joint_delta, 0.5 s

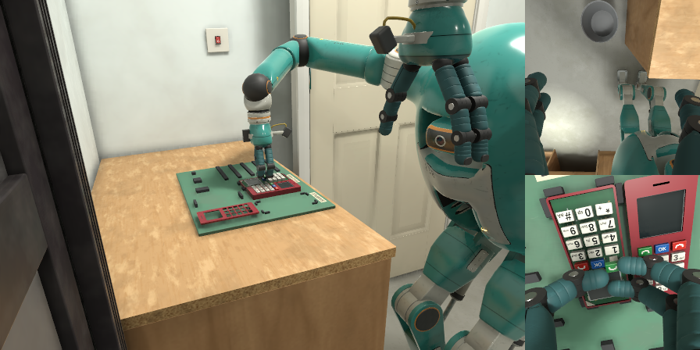R joints 112 86 -93 113 -81 71 145, 477 -281 33, 0 5 -100, 9 99 5, 3, tips 0 -12 130, 12 13 131, -12 2 129. L joints 137 84 -81 117 -61 98 -26, 414 217 242, 0 0 -100, 0 -100 0, 126, tips 0 75 145, 12 -74 147, -12 -74 147. Torso joints 384. Base. Camera 735 570 354, -27 -90 -33, -95 31 -5

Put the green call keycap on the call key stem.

R489494497499492488504497t500503498i500494497m500500500
